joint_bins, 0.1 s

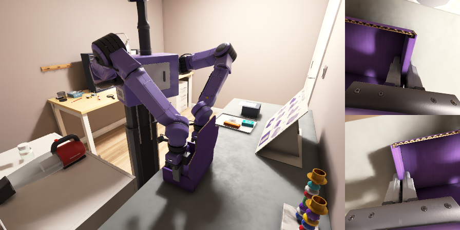R joints 121 7 23 89 -26 -46 25, 532 -145 51, 1 0 -100, -40 91 0, 9. L joints 110 13 44 102 -62 -52 113, 446 46 28, 3 -5 -100, -40 91 -5, 14. Torso joints 812. Base. Camera 945 -444 535, -76 51 -41, 57 82 -2

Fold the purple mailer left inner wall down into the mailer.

128 128 128 128 128 128 128 17 128 127 128 127 130 126 128 22 128 128 128 128
